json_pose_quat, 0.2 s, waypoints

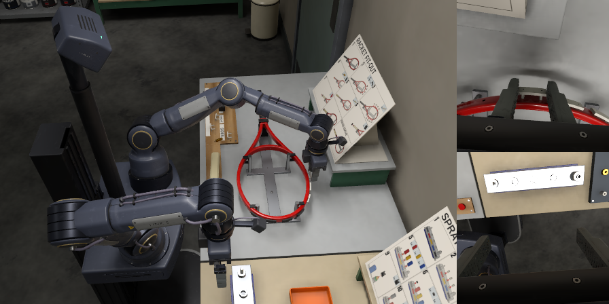R 307 -388 345, 0 0 -100, 0 -100 0, 110. L 646 86 78, 0 0 -100, 5 -100 0, 35. Base. Camera 322 -901 1231, 2 70 -72, 100 -5 -3
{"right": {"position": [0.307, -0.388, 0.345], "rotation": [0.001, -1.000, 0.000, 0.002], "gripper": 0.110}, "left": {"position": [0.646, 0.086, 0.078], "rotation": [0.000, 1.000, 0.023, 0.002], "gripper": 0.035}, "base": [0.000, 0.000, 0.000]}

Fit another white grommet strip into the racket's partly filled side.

{"right": {"rotation": [0.000, -1.000, 0.000, 0.002]}, "left": {"position": [0.640, 0.086, 0.077], "gripper": 0.000}}
